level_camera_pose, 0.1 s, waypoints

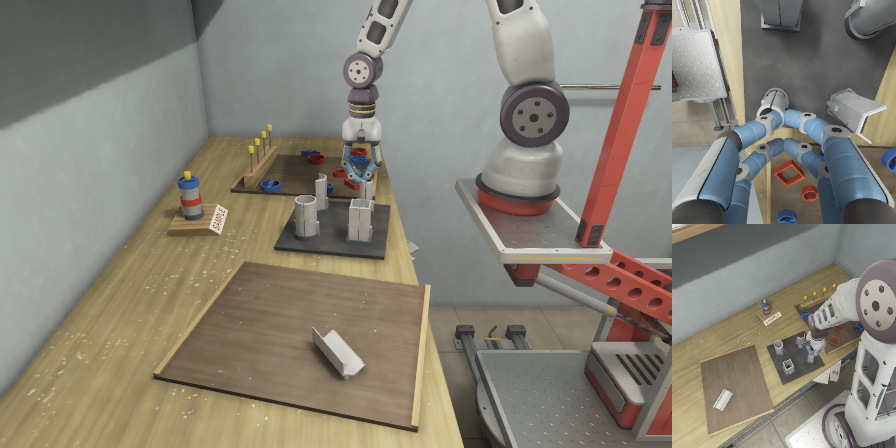R 64 423 1033, 1 100 0, -100 1 5, 0, tips 18 -6 146, 18 7 146, -18 4 145, -18 -6 145. Base. Camera 531, 0 48 88, 100 -1 0
R516606508501600500400501505000t500500500i500500500m500500500r500500500 B500500500

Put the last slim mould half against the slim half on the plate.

R516607508501600500400501506000t500516492i500476487m500479488r500521488 B500499500
